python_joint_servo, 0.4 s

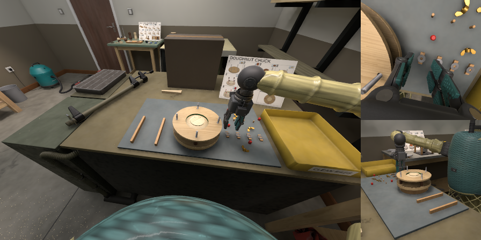R joints 108 55 84 126 -76 -91 -106, 577 -182 98, 1 1 -100, -5 -100 -1, 42. Torso joints 464. Camera 132 11 517, 72 10 -69, 13 -99 0
arm.servo_j([1.893, 0.953, 1.463, 2.199, -1.333, -1.581, -1.854])
arm.gripper.move(0.042)
torso.move(0.464)

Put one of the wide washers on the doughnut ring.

arm.servo_j([1.865, 0.965, 1.438, 2.212, -1.375, -1.549, -1.893])
